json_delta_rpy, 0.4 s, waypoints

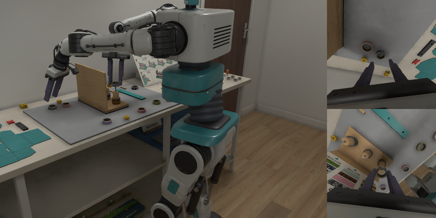R 465 2 939, -5 17 -98, -95 -30 0, 41. L 713 197 873, 40 13 -91, -30 95 0, 56. Base. Camera -456 1039 1359, 49 -79 -38, -85 -53 2

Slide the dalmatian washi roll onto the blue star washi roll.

{"right": {"position": {"x": 0.3, "y": 0.2, "z": 0.7}, "rotation": {"roll": -0.4, "pitch": -0.6, "yaw": 0.2}, "grip": 0.29}, "left": {"position": {"x": 0.4, "y": -0.4, "z": -10.9}, "rotation": {"roll": 0.1, "pitch": -0.1, "yaw": 0.2}}, "base": {"forward": -0.2, "left": 0.0, "turn_left": 0.0}}
